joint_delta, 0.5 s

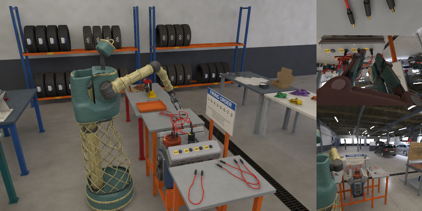R joints 113 -13 26 78 -70 -83 -10, 819 -54 165, 11 -81 -57, 95 -8 29, 28. Torso joints 827. Base. Camera -27 -2282 1128, 25 90 -37, 96 -27 -1

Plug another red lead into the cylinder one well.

R414485517439423465328500 T499 B500500500
